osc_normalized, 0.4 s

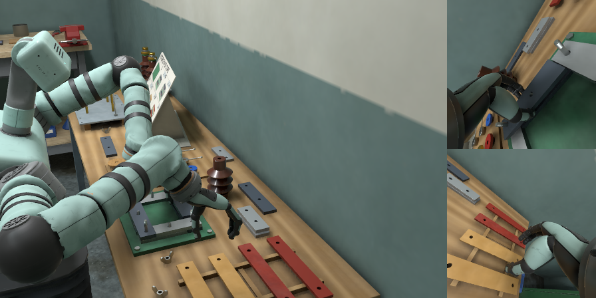R 451 -374 950, 0 0 -100, 97 -26 0, 53, tips 12 6 104, 18 72 105, 4 73 105. L 481 -21 839, 2 17 -99, -100 2 -2, 34, tips 14 -16 104, 18 -62 105, 4 -62 105. Base. Camera 170 -1143 1493, 34 85 -40, 93 -37 -2

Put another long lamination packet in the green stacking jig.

[0.000, 0.000, 0.000, 0.000, 0.000, 0.000, -0.33, 0.000, 0.000, 0.000, 0.000, 0.000, 0.000, 0.000, 0.000, 0.000, -0.002, 0.003, 0.032, 0.000, 0.000, 0.000, 0.54, -0.013, 0.000, 0.005, 0.000, 0.000, 0.000, 0.000, 0.000, 0.000, 0.000, 0.000, 0.000]
